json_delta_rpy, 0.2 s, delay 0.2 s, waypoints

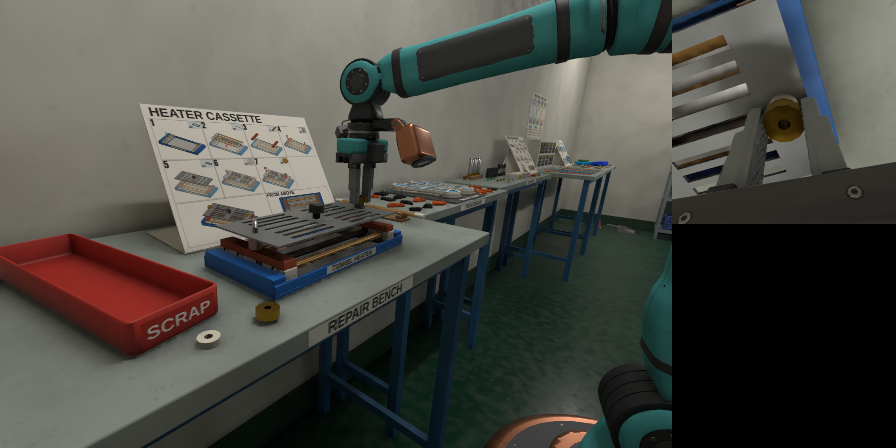R 490 341 94, 0 0 -100, 36 -93 0, 27. Camera -136 673 217, 89 -39 -25, -40 -92 3

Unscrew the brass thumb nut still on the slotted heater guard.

{"arm": {"position": {"x": -0.3, "y": 0.1, "z": 1.9}, "rotation": {"roll": -0.1, "pitch": 0.0, "yaw": -33.5}, "grip": 0.33}}
